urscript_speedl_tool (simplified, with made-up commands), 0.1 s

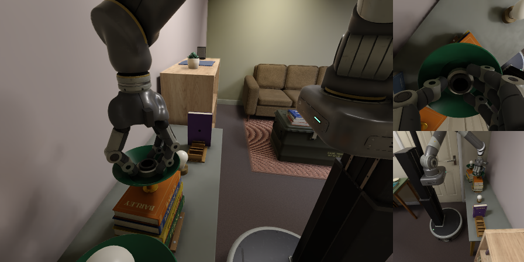R -113 270 353, 1 100 0, 83 -1 56, 48, tips 0 -33 175, 30 23 176, 0 38 178, -30 22 175. Base. Camera 510, 1 46 89, 100 -2 0

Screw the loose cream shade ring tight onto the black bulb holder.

speedl(in_tool([0.004, 0.003, -0.008, -0.01, -0.01, 1.43]), a=5)
rq_move(200)
set_thumb([0.000, -0.043, 0.018])
set_index([0.000, 0.000, 0.000])
set_middle([0.000, 0.046, 0.017])
set_ring([0.000, 0.000, 0.000])
set_base([0.000, 0.000, 0.00])
